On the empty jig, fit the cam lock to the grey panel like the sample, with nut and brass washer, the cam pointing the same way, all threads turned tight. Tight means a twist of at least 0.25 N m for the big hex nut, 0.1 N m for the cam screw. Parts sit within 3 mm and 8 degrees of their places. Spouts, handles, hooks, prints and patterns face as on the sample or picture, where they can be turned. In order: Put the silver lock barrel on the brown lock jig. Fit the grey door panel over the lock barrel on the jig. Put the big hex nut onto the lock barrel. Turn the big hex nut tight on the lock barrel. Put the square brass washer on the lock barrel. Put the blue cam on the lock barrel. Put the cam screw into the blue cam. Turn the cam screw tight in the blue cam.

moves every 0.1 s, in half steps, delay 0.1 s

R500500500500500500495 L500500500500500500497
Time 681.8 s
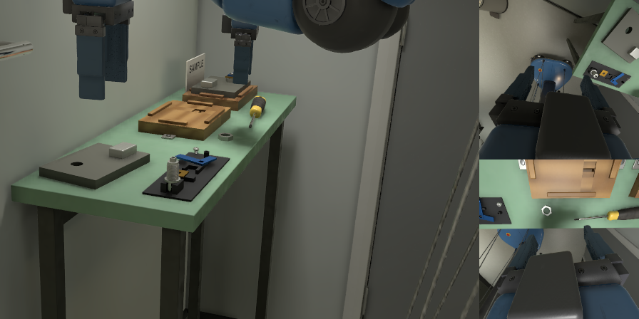C518 R503558565500600500509500600094e554515504 L459539441500600500509500600094e522505399

R499500492499504502500 L504508491
R499498480498510506487 L508518474500502500489
R498498464496518512500 L512532455500504500500
R497498452494526515491 L518544437500504500490
R495498445493528517500 L522550423500504500500
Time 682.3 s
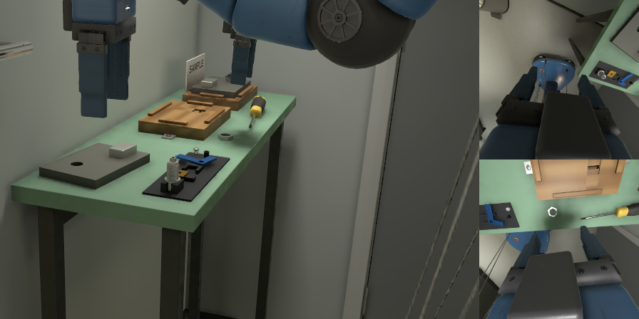C518 R503558559494600498519503598074e556516501 L460545434500600500511500599076e525508396

R494498442492530519490 L523548416500506500493
R494498442492530519500 L523544416500506500500
R495500445490530518491 L523542416500506500493
R495500445487530518500 L524538414499506502500
R496498443486528517491 L525532412499506502492
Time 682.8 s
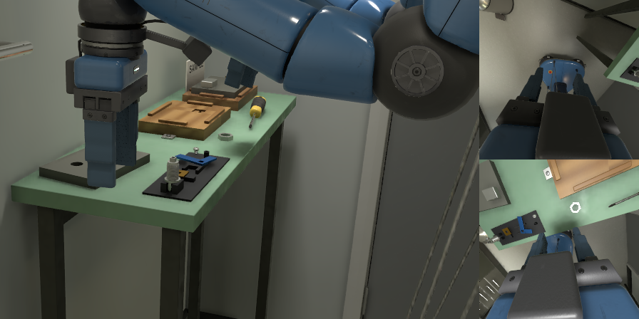C518 R501558543476597495545516588053e566520489 L467558411500600500516500599061e538516383

R496498443486528517500 L527530409500506500500
R495498445486528517494 L526526408500506500493
R495496448485524514500 L524522410498506499500
R495498455486520512497 L525520412498506499496
R496500468489516512500 L521520422499506502500
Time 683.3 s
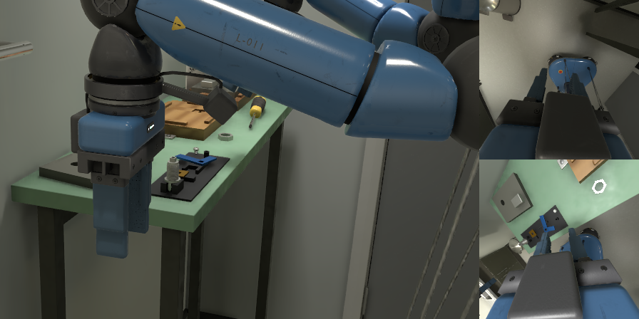C518 R500557528459591490561535571035e576521478 L474565385500600501522499598042e551520374

R499500477491512509500 L518516437499506502500
R499498484495508504500 L513512453
R499498492496504502500 L509506467
R499500494 L505504479498502499500
L504502488498502499497
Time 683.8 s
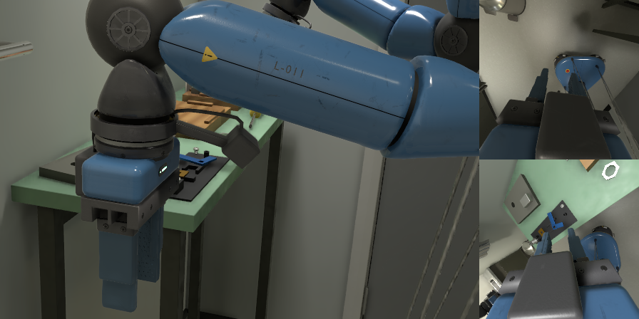C518 R499557523453588488565543563035e580521473 L478569371500600500525500597042e557521371

R500500500 L502502494
hold
hold
L500498500
hold
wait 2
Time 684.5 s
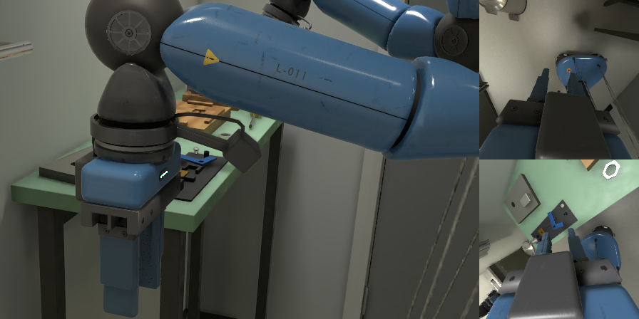C518 R499557523454588488565543563035e580521473 L478569370500600500526500597039e557521371

B500498500
B501493500
B501485500
B502477500
B503471500
B504465500
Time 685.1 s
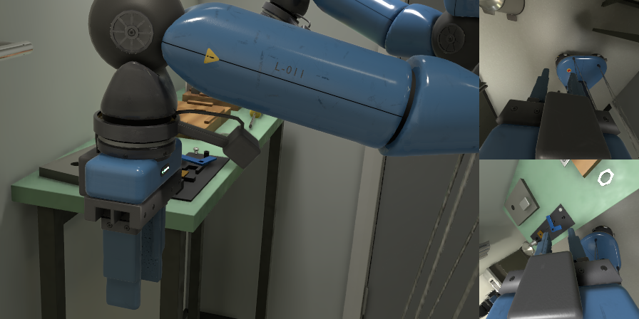C518 R499557528454588489565542563035e580521479 L478569375500600500526500597039e557521377

B504459500
B504453500
B504449500
B505446500
B505443500
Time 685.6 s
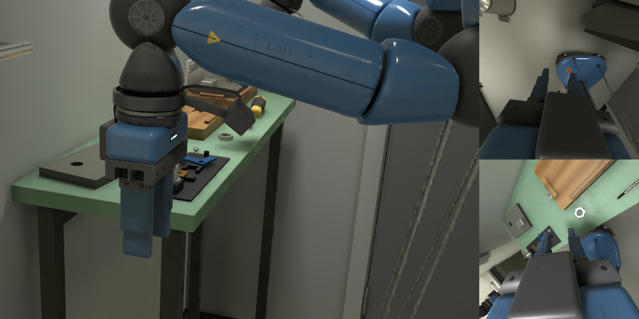C518 R499557552454588488565543563035e580521503 L478569399500600500526500597039e557521401

B505441500
B505440500
B506440500
B506440500
B505441500
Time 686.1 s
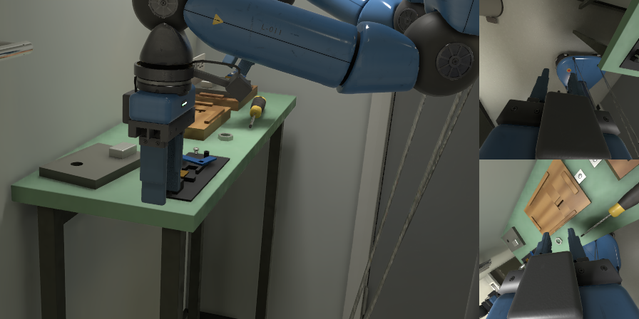C518 R499557586454588488565543563035e580521536 L478569433500600500526500597039e557521434

B505443500
B505446500
B505450500
B504455500
B503461500
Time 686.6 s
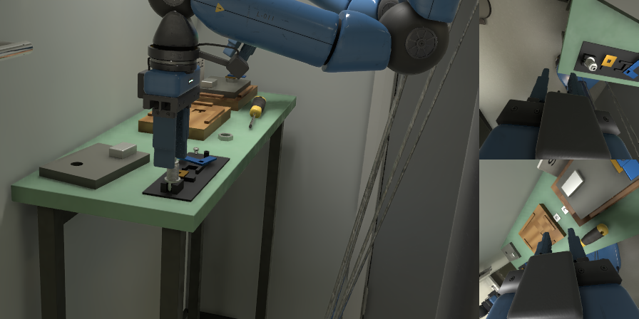C518 R499557618454588488565543563035e580521567 L478569465500600500526500597039e557521465

B503467500
B503473500
B502479500
B501486500
B500494500
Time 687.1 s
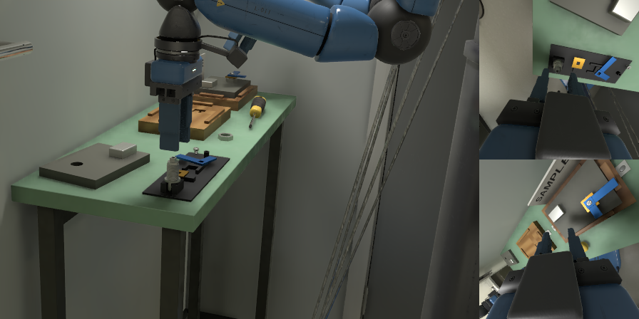C518 R499557635454588488565543563035e580521585 L478569482500600500526500597039e557521483

hold
hold
hold
R500500500
hold
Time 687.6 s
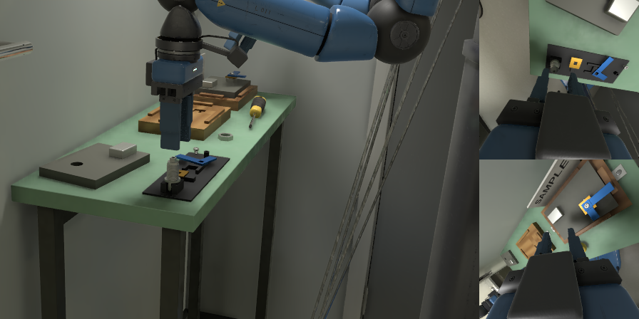C518 R499557636454588488565543563035e580521586 L478569483500600500526500597039e557521484

hold
hold
hold
hold
L499504492
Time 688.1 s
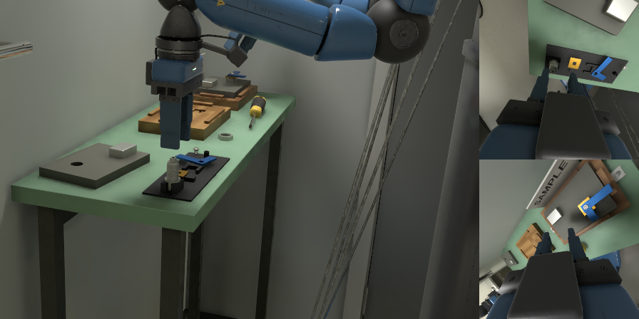C518 R499557637454588488565543563035e580521586 L478569483500600500526500597039e557521485

L499508487
L499510487
L500508490
L499506492
L499504494
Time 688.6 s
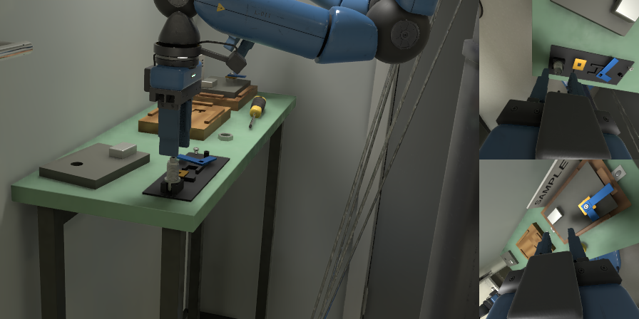C518 R499557636454588488565543563035e580521586 L477571481500600500526500597039e557521484

hold
hold
hold
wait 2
L500514500
L499528502
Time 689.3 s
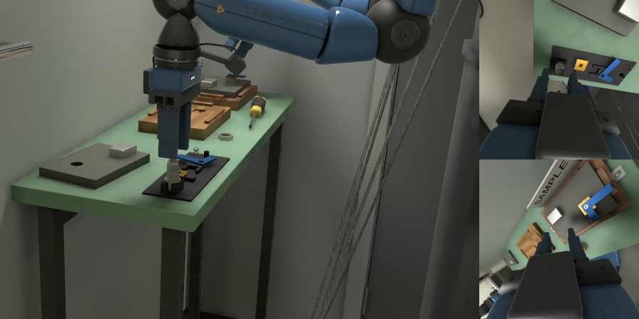C518 R499557636454588488565543563035e580521586 L477572480500600500526500597039e557521484

L499530502
L499524502
L500516500
L502510501
hold
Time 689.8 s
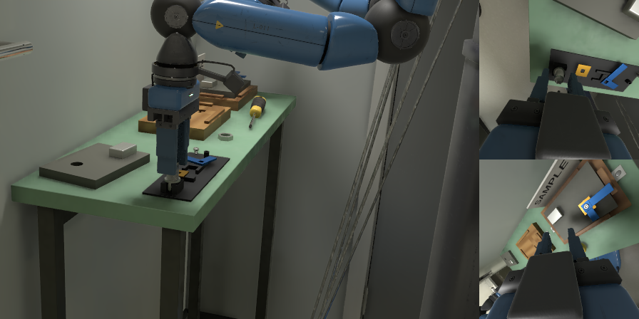C518 R499557636454588488565543563035e580521586 L477578480500600500526500597039e557521484

L500500500
L500498500500500500470
hold
hold
hold
hold
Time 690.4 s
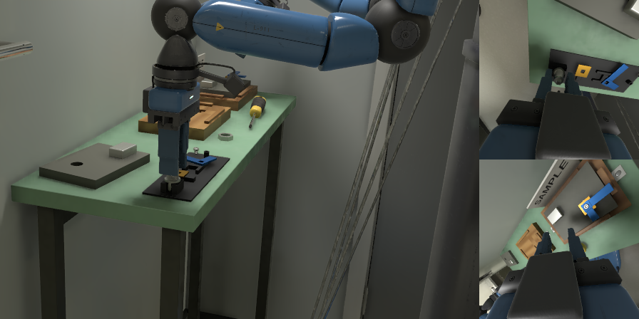C518 R499557636454588488565543563035e580521586 L477579480500600500526500597021e557521484

hold
hold
L500500500502500501492
hold
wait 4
L500480500
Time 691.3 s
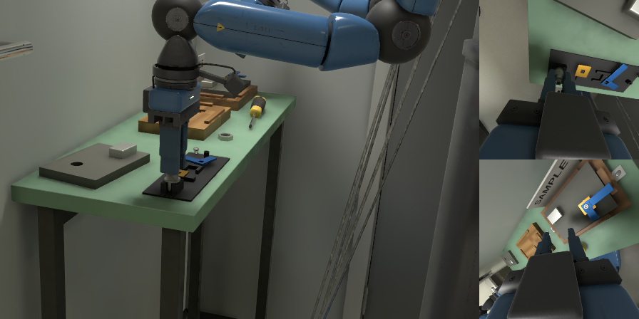C518 R499557636454588488565543563035e580521586 L477579480500600501526500597017e557521484

L501458506
L503452531
L504458561
L503472586
L502488604
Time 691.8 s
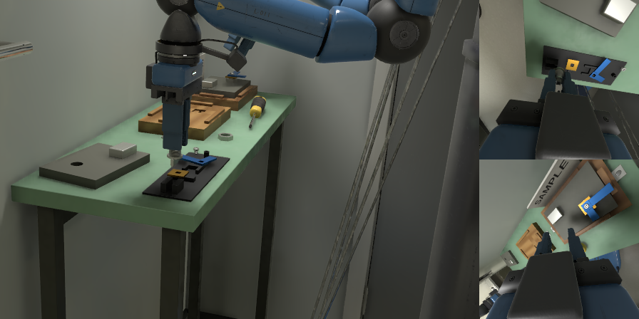C518 R499557636454588488565543563035e580521586 L477570487500600500526500597017e557521485

L504496613
L506498617
L506500617
L505500618
L505500618
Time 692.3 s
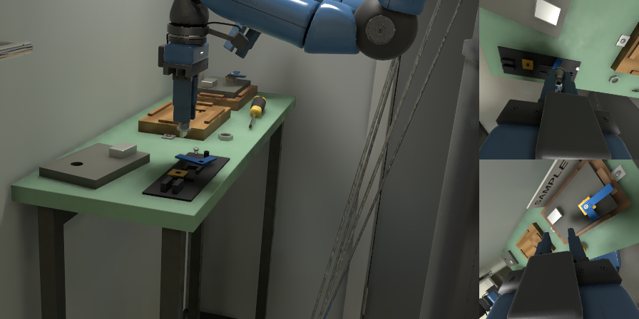C518 R499557636454588488565543563035e580521586 L479568518500600500526500597017e553520489

L505500618
L505500618500498500500
L505500618
L503500617
L504500616503500500500
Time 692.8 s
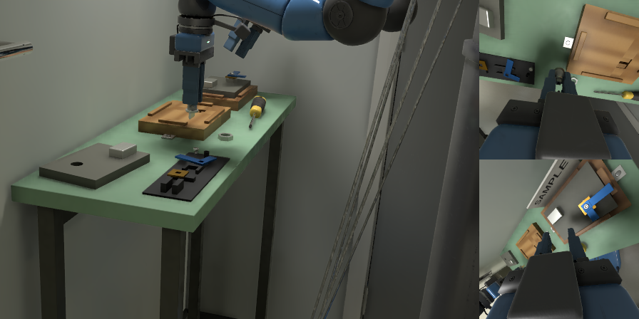C518 R499557636454588488565543563035e580521586 L480568551500600499525501597017e543516502

L504500613
L504502606
L503506590
L503510573
L501514547
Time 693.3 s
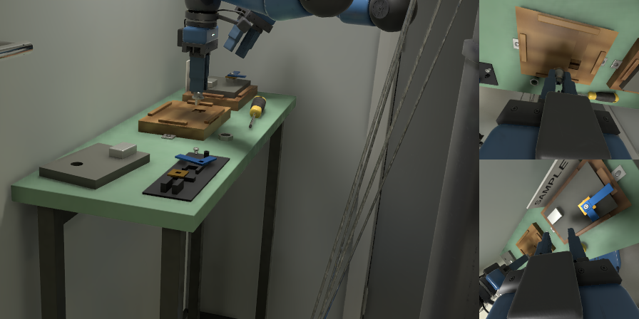C518 R499557636454588488565543563035e580521586 L481569580500600500525500597017e534508520

L500516527
L499514512
L499510504
hold
hold
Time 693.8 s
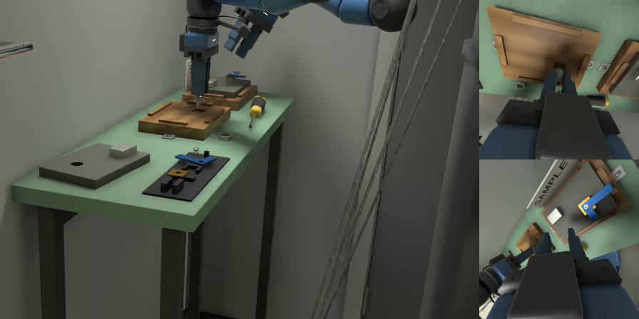C518 R499557636454588488565543563035e580521586 L482573588500600500525500597017e532504526

hold
L501500498
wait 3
L500502500
L501506498
L503508500500502500500
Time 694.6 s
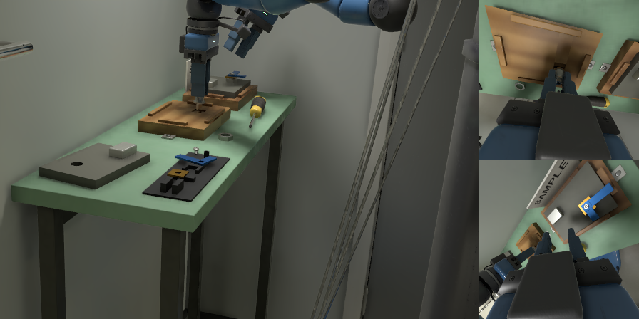C518 R499557636454588488565543563035e580521586 L482574588500600500525500597017e532504526

L503510500
L500508500
L500508500
L500510500
L500512500
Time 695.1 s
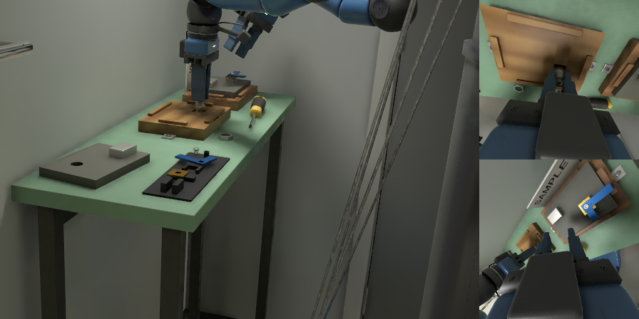C518 R499557636454588488565543563035e580521586 L482576588500600500526500597017e531504526

L500510500
L501510498
L501508498
hold
L500500500
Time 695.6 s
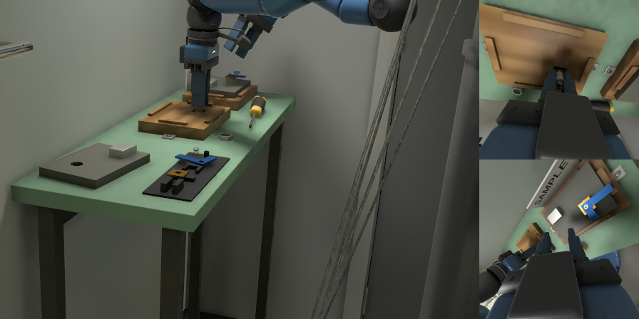C518 R499557636454588488565543563035e580521586 L482579588500600500526500597017e531503527

hold
hold
L500500500500500500523
hold
hold
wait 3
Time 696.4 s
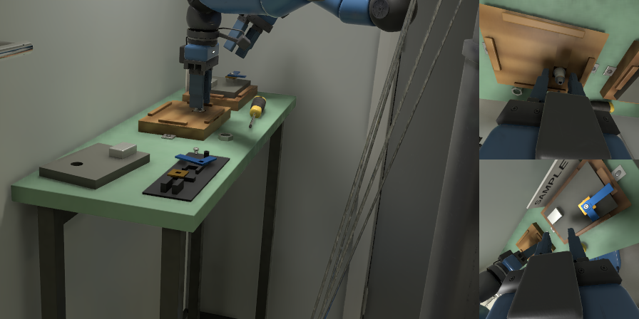C518 R499557636454588488565543563035e580521586 L482579588500600500526500597040e531503527

hold
hold
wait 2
L501480498
L497462493500504500500
L489458470500518500500
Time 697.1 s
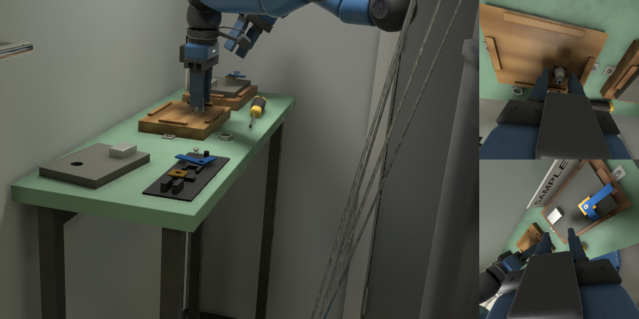C518 R499557636454588488565543563035e580521586 L482577587500600500526500597040e531504526

L479464443500536500503
L469480419500550500500
L463492406500558500504
L463498403498562499500
L463498403497562500503
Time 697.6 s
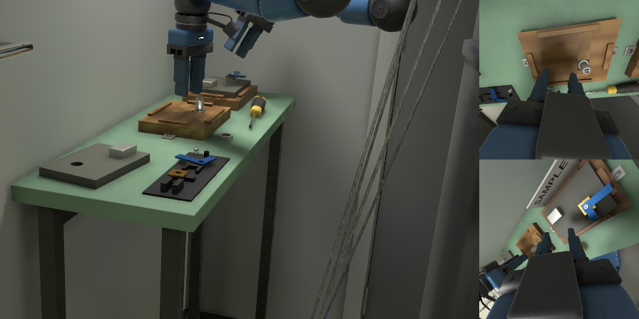C518 R499557636454588488565543563035e580521586 L475570571500600501559499581043e533510515

L463500403499562502500
L463500403500562500500
L463500403500562500500
L463500403499564502504
L464500401497564500500
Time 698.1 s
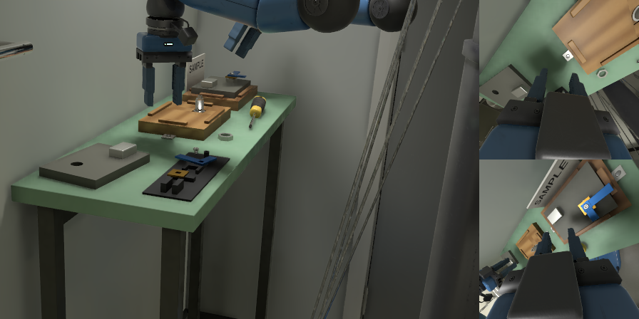C518 R499557636453588488565543563035e580521586 L465569544500600501594499534046e534513503

L463500403497562500500
L464504409499558502500
L467508415500554500500
L473516430500546500500
L481522447499536502503
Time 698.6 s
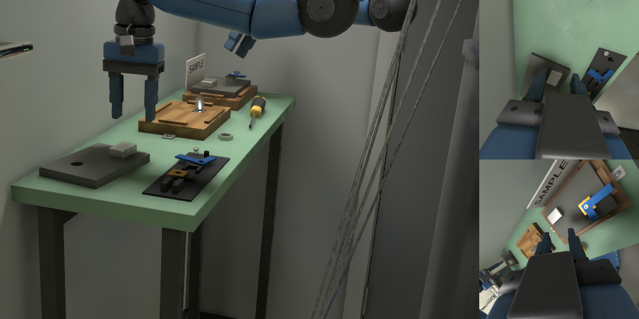C518 R499557636454588488565543563035e580521586 L455571518501600501597500477050e531514495

L489524468499522502500
L494522484499512502500
L496516495
L498510499
L500504500
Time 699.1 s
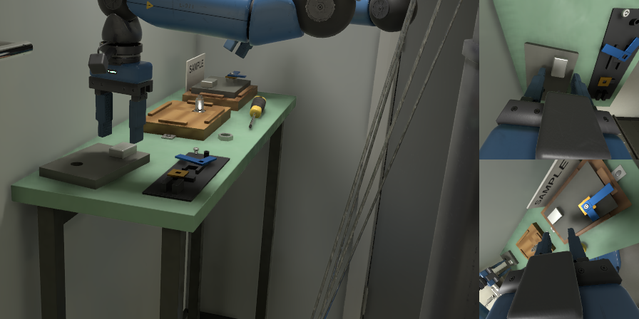C518 R499557636454588488565543563035e580521586 L452577509500600500591500459053e530514492

hold
L500500500
hold
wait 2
L500512500
L500524500
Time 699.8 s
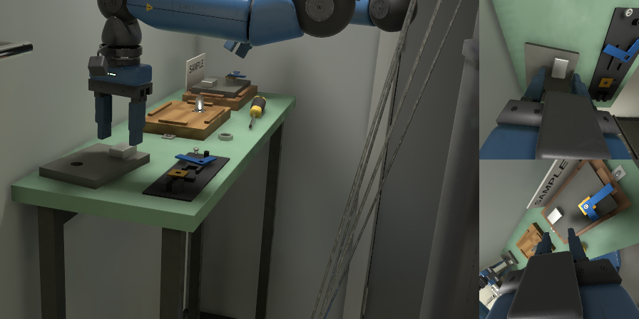C518 R499557636454588488565543563035e580521586 L452577509500600500591500459053e530514492

L500526500
L500522500
L500514500
L500508500
hold
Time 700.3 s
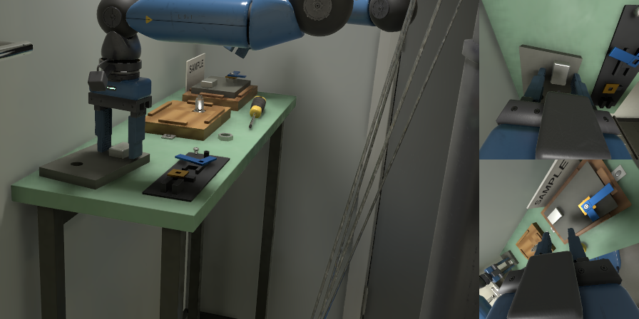C518 R499557636454588488565543563035e580521586 L452583509500600500591500459053e529513492

hold
L500500500500500500468
hold
hold
hold
hold
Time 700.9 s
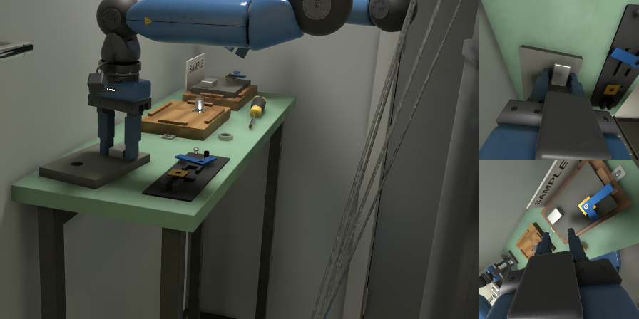C518 R499557636454588488565543563035e580521586 L452584509500600500591500459033e529513492

hold
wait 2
L502478501
L502458504500496500500
L504444512500482500500
L507438522500466500500
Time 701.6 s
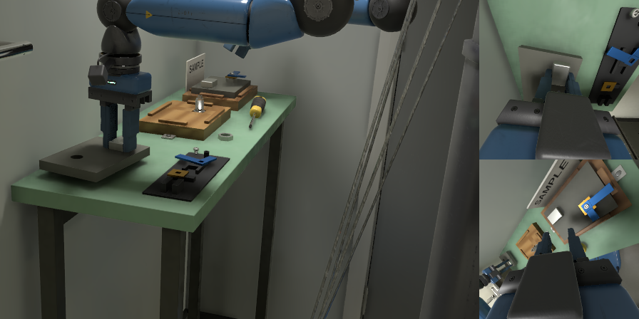C518 R499557636454588488565543563035e580521586 L452579510500600500592500460029e530513492

L507448532500454500500
L510464539500446500500
L510476539500442500500
L510484539500442500500
L510490539500442500500
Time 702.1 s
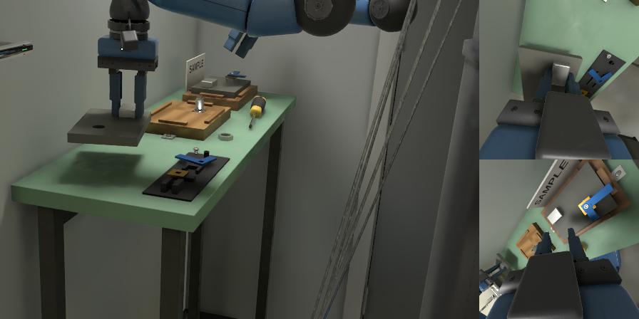C518 R499557636454588488565543563035e580521586 L454568518500600500600500504029e531513495

L511494540500442500500
L512496538500442500500
L511498537500440500500
L511500540500440500500
L511498540500442500500
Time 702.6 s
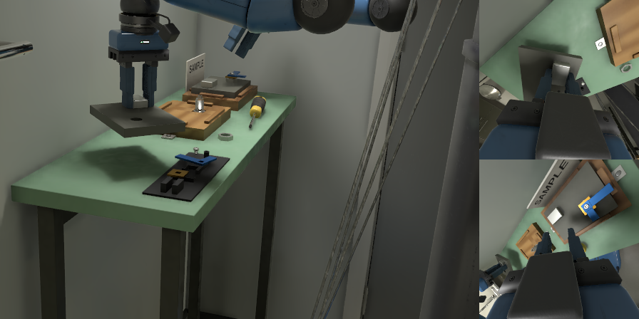C518 R499557636454588488565543563035e580521586 L457566529500600500582500557029e531513499

L510498539500442500500
L510498539500442500500
L511498537500442500500
L512498538500442500500
L511498540500442500500
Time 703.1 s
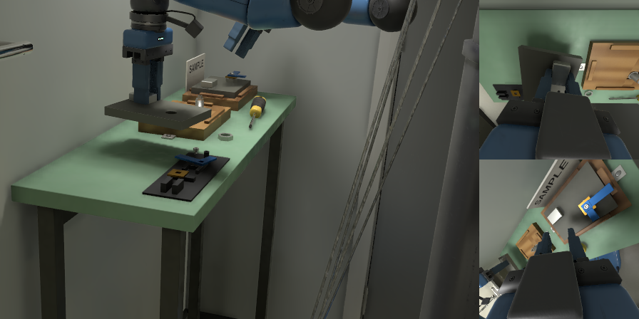C518 R499557636454588488565543563035e580521586 L460567540500600500538500592029e530512503

L510498539500442500500
L510498539500442500500
L511496537500440500500
L512496538500440500500
L512498538501442498500
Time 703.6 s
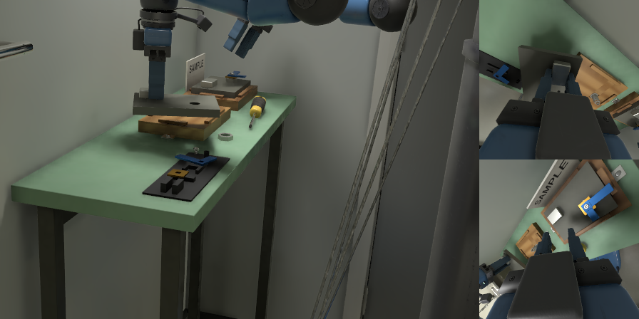C518 R499557636454588488565543563035e580521586 L463566551500600500482500598029e530511507

L511498540501442498500
L511498540500442500500
L511498537500442500500
L511498537500442500500
L511498537500444500500
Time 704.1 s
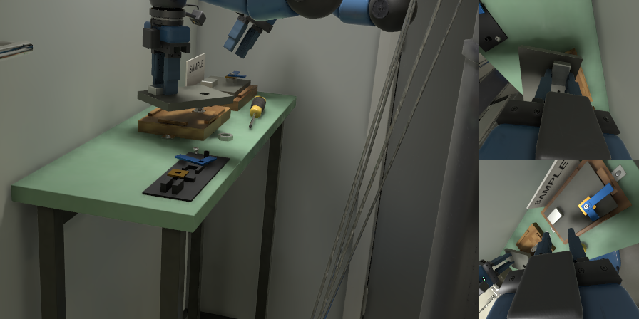C518 R499557636454588488565543563035e580521586 L466567562500600500432500574029e529509513

L509498536501448498500
L508500527501456498500
L506500523500464500500
L506500516502474501500
L505498511502484501500
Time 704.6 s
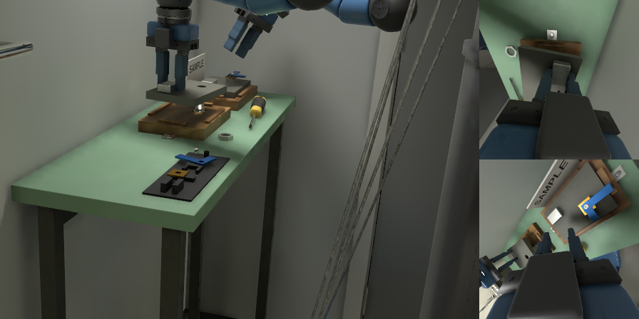C518 R499557636454588488565543563035e580521586 L468567571500600499407500536029e528506518

L503498507501490498500
L502500504501494498500
hold
hold
L500496500500500500500
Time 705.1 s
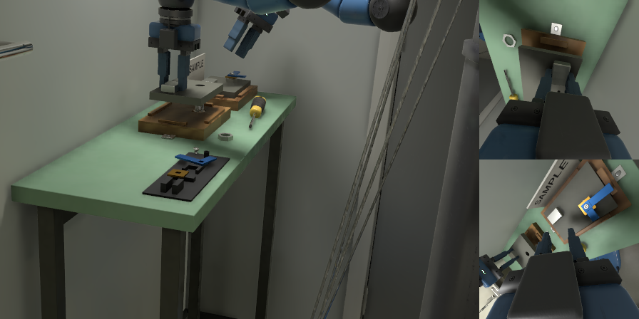C518 R499557636454588488565543563035e580521586 L468567572500600500404500527029e528506519

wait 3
L502500501
L502506501
L502508501
L500508500
L500508500
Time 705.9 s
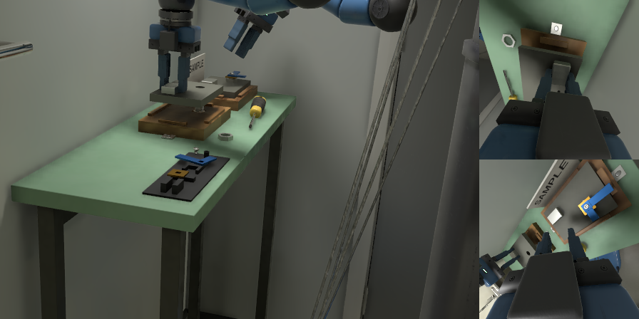C518 R499557636454588488565543563035e580521586 L469569573500600500404500527029e528506519

L501508498
L501508498
L500510500
L500508500
L501498498
